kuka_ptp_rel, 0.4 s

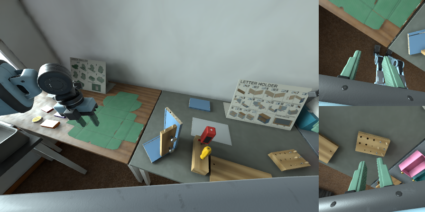R joints 119 82 -111 65 88 -91 -50, 357 -718 1022, -11 -8 -99, 54 -84 1, 22. L joints 119 57 -104 117 97 -86 59, 406 272 1058, 0 1 -100, 0 -100 -1, 44. Torso joints 494. Base. Head -3 45. Camera 126 -4 1421, 71 -4 -70, -5 -100 0

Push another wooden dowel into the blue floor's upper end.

R: PTP_REL {A1 -13.72, A2 -1.35, A3 -2.83, A4 -7.45, A5 7.73, A6 14.52, A7 -5.96}
